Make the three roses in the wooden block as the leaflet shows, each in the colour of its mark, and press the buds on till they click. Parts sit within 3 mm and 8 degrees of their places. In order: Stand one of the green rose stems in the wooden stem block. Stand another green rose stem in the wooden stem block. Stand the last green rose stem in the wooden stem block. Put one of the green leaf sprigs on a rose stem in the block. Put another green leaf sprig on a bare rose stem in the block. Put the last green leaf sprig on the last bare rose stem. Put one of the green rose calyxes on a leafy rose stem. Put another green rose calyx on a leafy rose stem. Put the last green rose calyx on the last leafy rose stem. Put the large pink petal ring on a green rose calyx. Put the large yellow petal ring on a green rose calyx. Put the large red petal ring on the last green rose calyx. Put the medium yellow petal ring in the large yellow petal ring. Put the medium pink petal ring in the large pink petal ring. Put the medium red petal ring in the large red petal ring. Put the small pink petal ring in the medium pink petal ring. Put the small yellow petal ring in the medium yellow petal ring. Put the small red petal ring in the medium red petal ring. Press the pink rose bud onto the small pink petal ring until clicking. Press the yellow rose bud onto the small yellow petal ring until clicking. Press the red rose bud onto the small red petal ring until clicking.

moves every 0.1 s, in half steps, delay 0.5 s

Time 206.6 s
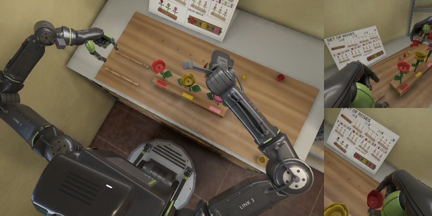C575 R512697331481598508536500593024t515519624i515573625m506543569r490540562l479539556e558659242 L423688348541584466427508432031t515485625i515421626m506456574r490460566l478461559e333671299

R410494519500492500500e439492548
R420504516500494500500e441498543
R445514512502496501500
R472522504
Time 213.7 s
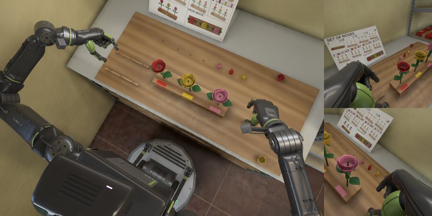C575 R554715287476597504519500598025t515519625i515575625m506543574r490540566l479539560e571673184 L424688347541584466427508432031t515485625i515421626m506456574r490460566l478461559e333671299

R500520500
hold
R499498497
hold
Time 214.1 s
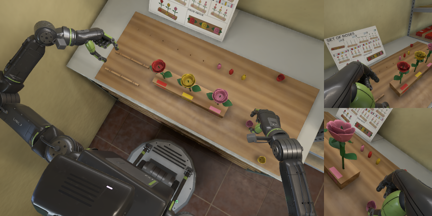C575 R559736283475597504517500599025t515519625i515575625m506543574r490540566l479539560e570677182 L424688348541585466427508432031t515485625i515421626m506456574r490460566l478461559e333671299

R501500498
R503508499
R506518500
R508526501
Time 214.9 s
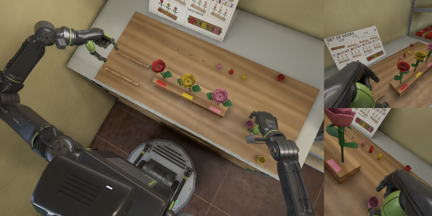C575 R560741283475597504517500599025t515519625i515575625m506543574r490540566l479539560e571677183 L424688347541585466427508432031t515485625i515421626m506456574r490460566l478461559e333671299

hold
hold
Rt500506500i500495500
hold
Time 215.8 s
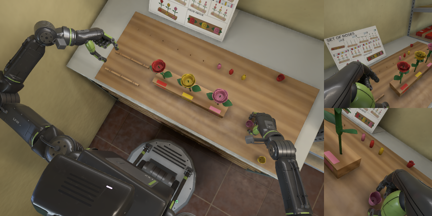C575 R561747284475597504517500599019t515523625i515571625m506543574r490540566l479539560e571679185 L424688348541585466427508432031t515485625i515421626m506456574r490460566l478461559e333671299

Rt500504499i500496499m500500498r500500498l500500498
Ri501496499m500500497r500500497
Rt500504499r500500497l500500497
Rm500500497l500501498
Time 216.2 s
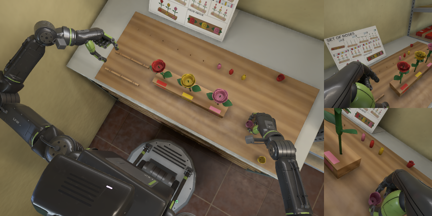C575 R561747284475597504517500599014t515527625i515568626m506543574r490540566l479539560e571679185 L424688348541585466427508432031t515485625i515421626m506456574r490460566l478461559e333671299

hold
Rm500500498r500501499
hold
hold
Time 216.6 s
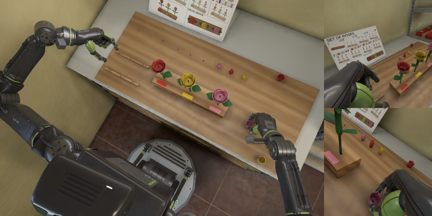C575 R561747284475597504517500599013t515527625i515568625m506544572r490540564l479539558e571679185 L424688348541585466427508432031t515485625i515421626m506456574r490460566l478461559e333671299

R498500499
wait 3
R498482499
R497460501
R495432502
R490408504
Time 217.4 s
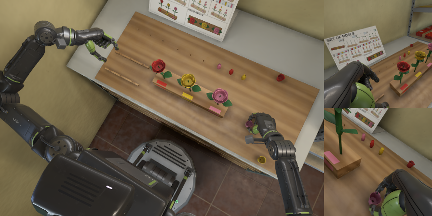C575 R561747284475597504517500599013t515528625i515568626m507543569r490541562l478540556e571679185 L424688348541585466427508432031t515485625i515421626m506456574r490460566l478461559e333671299

R483398510
R476396516
R467400521
R461404527e505472535 Le501500498
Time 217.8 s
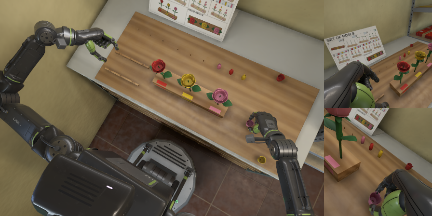C575 R560739284475597504517500599013t515528625i515568626m507543569r490541562l478540556e571677184 L424688348541585466427508432031t515485625i515421626m506456574r490460566l478461559e333671299

R451412534
R444418540
R438428545
R432438548
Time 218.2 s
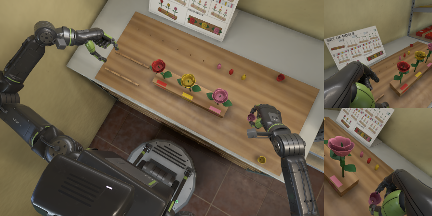C575 R554714289475597504517500598013t515528625i515568626m507543569r490541562l478540556e571673186 L424688347541585466427508432031t515485625i515421626m506456574r490460566l478461559e333671299

R432456548
R438474544e491476563
R459498526
R481514509
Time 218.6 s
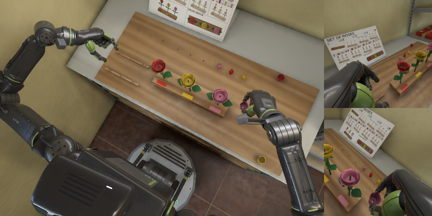C575 R543699297475597504517500599013t515528625i515568626m507543569r490541562l478540556e572667198 L424688348541585466427508432031t515485625i515421626m506456574r490460566l478461559e333671299

R496512500501498503500
R501504498
hold
hold
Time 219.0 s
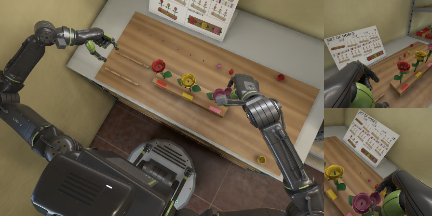C575 R530694307475597504517500599013t515528625i515568626m507543569r490541562l478540556e571662212 L423688348541584465427508432031t515485625i515421626m506456574r490460566l478461559e333671299

R499498497
hold
hold
Rt501503499r500500499l501500499
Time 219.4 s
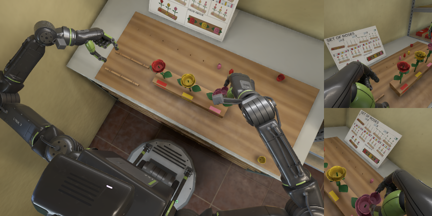C575 R530695307474597504516500599013t515528625i515568626m507543569r490541562l478540556e571663212 L424688348541585466427508432031t515485625i515421626m506456574r490460566l478461559e333671299

hold
R502498496
hold
R502498496
hold
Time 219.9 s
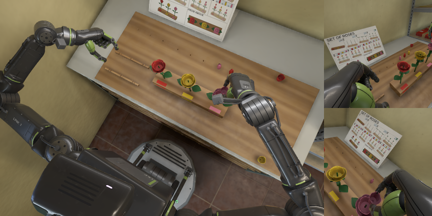C575 R530695307474597504516500599013t515528625i515568626m507543569r490541562l478540556e571663212 L423688348541584466427508432031t515485625i515421626m506456574r490460566l478461559e333671299

R501498498
hold
R497500497
R492506494
R489510491501502498500
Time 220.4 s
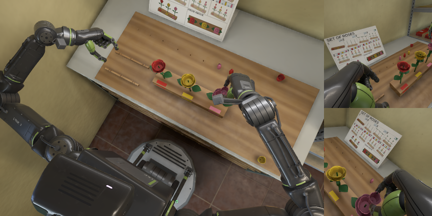C575 R530695307474597504516500599013t516527624i516568626m507543569r490541561l479540555e571663212 L424688348541584466427508432031t515485625i515421626m506456574r490460566l478461559e333671299

R489510491
R492508494500500500500
R497508497
R499508497
R502508496
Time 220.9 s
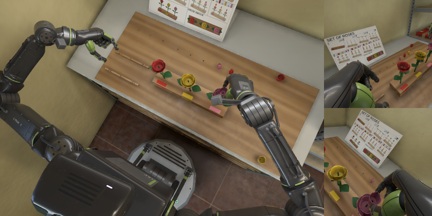C575 R528697306475597504517500599013t516527624i516568626m507543569r490541561l479540555e571664212 L424688348541584465427508432031t515485625i515421626m506456574r490460566l478461559e333671299

R502508496
R501510498
R501508498
hold
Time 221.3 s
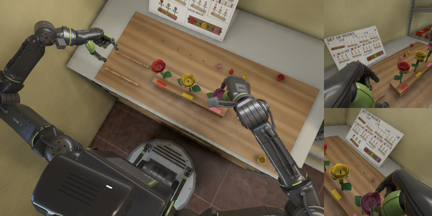C575 R527699306475597504517500599013t516527624i516568626m507543569r490541561l479540555e571665212 L423688348541584466427508432031t515485625i515421626m506456574r490460566l478461559e333671299

hold
hold
R502504496
R503508497t500503499i500497499
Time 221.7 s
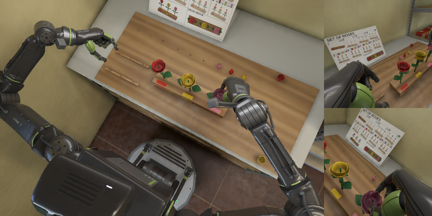C575 R528701306475597504517500599013t516527624i516568626m507543569r490541561l479540555e571666212 L424688348541584466427508432031t515485625i515421626m506456574r490460566l478461559e333671299

Rt500501500i500499500
Rt500499500i500501500
Rt500497500i500504500
Rt500495500i500505500
Rt500496500
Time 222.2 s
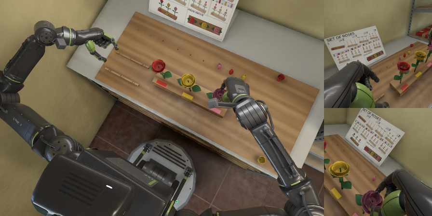C575 R528702305475597504517500599013t516527624i515567625m507543569r490541561l479540555e571666211 L423688348541584466427508432031t515485625i515421626m506456574r490460566l478461559e333671299

Rt500497500i500501500m500500502r500500502l500500502
Rm500500504
hold
Rm500500503r500500502l500500502
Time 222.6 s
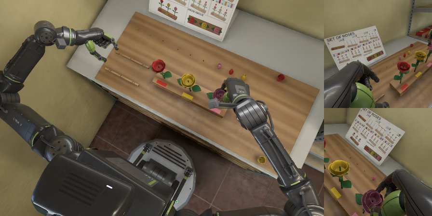C575 R528703305475597504517500599018t516525624i515571625m507543569r490541561l479540555e571666211 L424688348541584466427508432031t515485625i515421626m506456574r490460566l478461559e333671299

hold
Rr500500502
Rl500499501
Rt500497500i500502500
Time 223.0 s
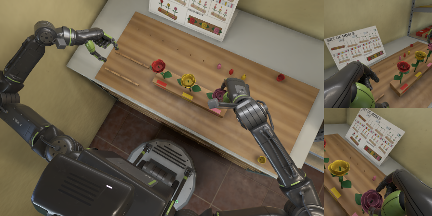C575 R528703305475597504517500599021t515522624i515572626m507543572r490541563l479540557e571666211 L424688348541584466427508432031t515485625i515421626m506456574r490460566l478461559e333671299

R503484493
R510472482
R525476461
R541492437
R552512422
R557530415e498516397
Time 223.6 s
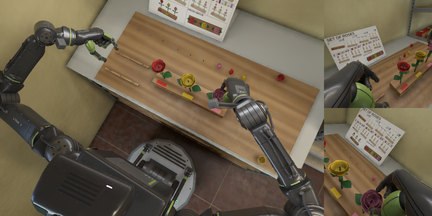C575 R528702305475597504517500599023t515521624i515573626m507543574r490541565l478539559e571666211 L424688348541584466427508432031t515485625i515421626m506456574r490460566l478461559e333671299

R557540415e489514396
R554546417
R554548418
R553550420
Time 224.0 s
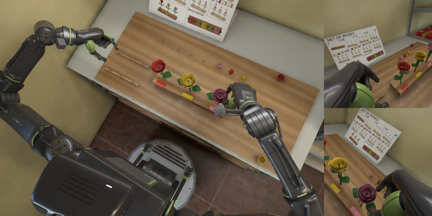C575 R535699295475597504517500599025t515519624i515574626m507543574r490541565l478539559e572667196 L423688348541584465427508432031t515485625i515421626m506456574r490460566l478461559e333671299

R552552422
R551554424
R551558424
R551560426
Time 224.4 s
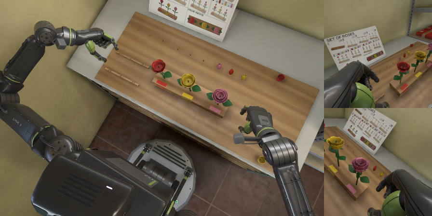C575 R547709277475597505517500599025t515519624i515574626m507543574r490541565l478539559e568671173 L424688347541584466427508432031t515485625i515421626m506456574r490460566l478461559e333671299

R546562432
R540562441e481502468
R526554463
R512540488
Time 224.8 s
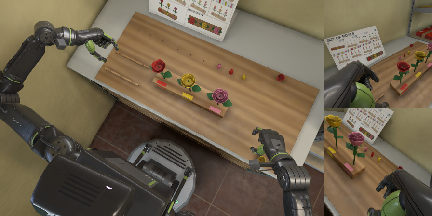C575 R558721260475597504517500599025t515519624i515574626m507543574r490541565l478539559e560671157 L424688347541584466427508432031t515485625i515421626m506456574r490460566l478461559e333671299

R501522498
R500506500
hold
hold
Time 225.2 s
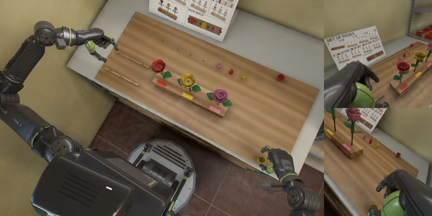C575 R568735246474597504517500599025t515519624i515574626m507543574r490541565l478539559e555671150 L424688347541585466427508432031t515485625i515421626m506456574r490460566l478461559e333671299

hold
hold
R498498504
hold
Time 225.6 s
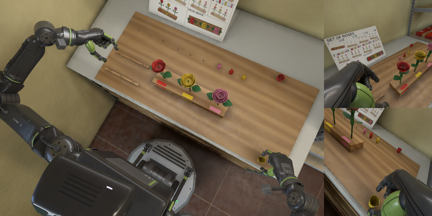C575 R568739245475597504517500599025t515519624i515574626m507543574r490541565l478539559e556671150 L424688347541585466427508432031t515485625i515421626m506456574r490460566l478461559e333671299

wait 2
R503508503
R507520505
R508526506
R507528505
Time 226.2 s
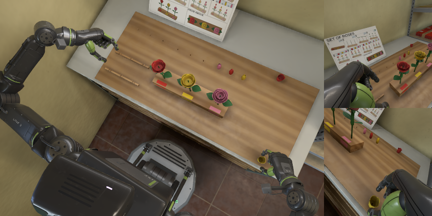C575 R568739245475597504517500599025t515519624i515574626m507543574r490541565l478539559e556671151 L424688347541585466427508432031t515485625i515421626m506456574r490460566l478461559e333671299

R503526503
R502520501
R501510498
hold
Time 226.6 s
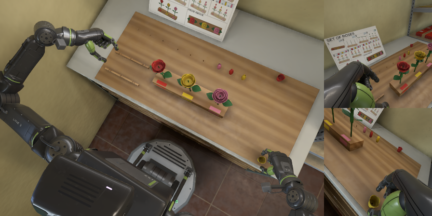C575 R570743246474597504517500599025t515519624i515574626m507543574r490541565l478539559e558672153 L424688347541585466427508432031t515485625i515421626m506456574r490460566l478461559e333671299

R498500499
Rt500505500i500495500
hold
Rt500505500i500495500
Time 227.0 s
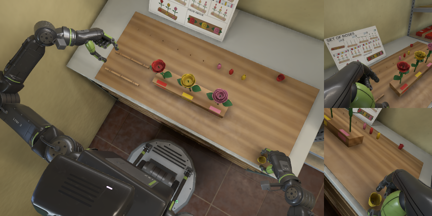C575 R570747247474597504517500599025t515519624i515574626m507543574r490541565l478539559e559672155 L424688347541585466427508432031t515485625i515421626m506456574r490460566l478461559e333671299

R500498500t500504500i500495500
Rt500504500i500495500
Rt500504500i500495500
Rt500504500i500494500
Rt500503499i500496499m500500499
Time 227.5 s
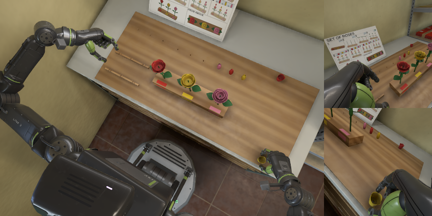C575 R570747247474597504517500599018t515523624i516570626m507543574r490541565l478539559e559672155 L424688347541585466427508432031t515485625i515421626m506456574r490460566l478461559e333671299

Rm500500498r500500498l501501498
Rm500500497r500500497
Rm500500497l501500498
Rm500500497l500500498
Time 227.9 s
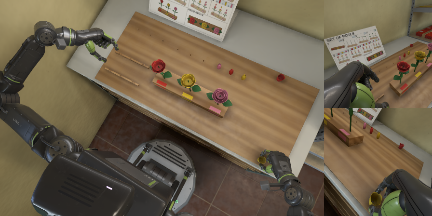C575 R570747247474597504517500599014t516526625i515566626m507543574r490541565l478539559e559672155 L424688347541585466427508432031t515485625i515421626m506456574r490460566l478461559e333671299

hold
R500496500
R499482502
R497464503
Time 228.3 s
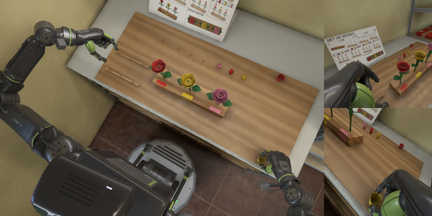C575 R570747247474597504517500599014t516526624i515565626m507544570r490541563l479540556e559672155 L424688347541585466427508432031t515485625i515421626m506456574r490460566l478461559e333671299

R490436509
R482414516
R472408530
R464412539
R456418549
